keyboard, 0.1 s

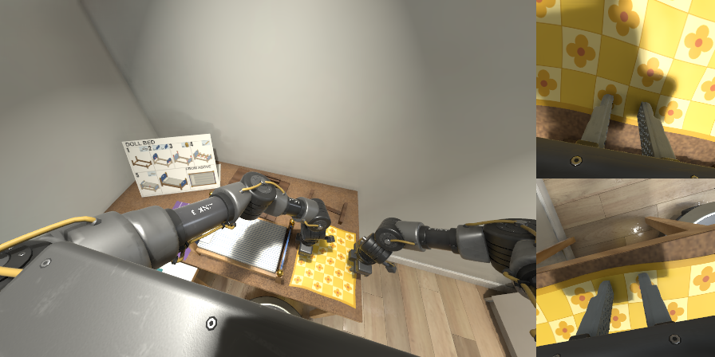R 354 804 200, 0 100 0, -30 0 -95, 30. L 155 805 265, 0 100 0, -30 0 -95, 30. Base. Camera 818, 0 77 64, 100 0 0

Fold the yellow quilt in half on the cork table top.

R> x10 L> r1 e1 x10
